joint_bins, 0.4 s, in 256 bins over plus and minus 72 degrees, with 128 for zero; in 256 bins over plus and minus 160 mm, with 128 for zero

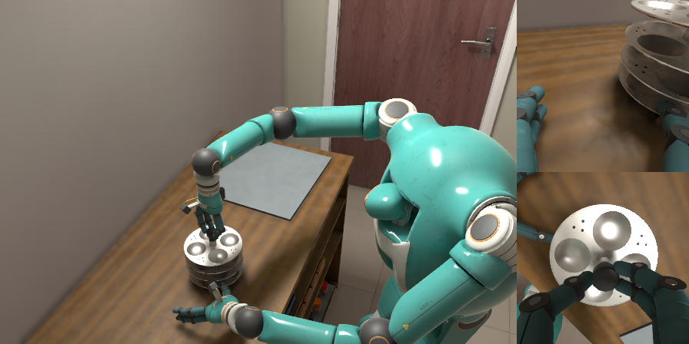R joints 85 43 -61 69 -98 94 -72, 576 -170 172, 2 -1 -100, 42 -91 2, 21, tips 0 -18 145, 12 19 146, -12 20 146. L joints 52 15 -32 56 -97 36 -145, 631 -53 38, 45 -78 -44, -86 -50 1, 126, tips 0 74 146, 12 -74 147, -12 -74 147. Torso joints 479. Base. Camera 627 840 1091, -15 -80 -58, -98 20 -3

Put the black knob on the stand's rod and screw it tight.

127 127 130 128 126 129 192 12 128 128 128 128 128 128 128 128 128 128 128 128 128 128 128 128 255 128 129 128 128 128 128 128 128 128 128 128 128 128
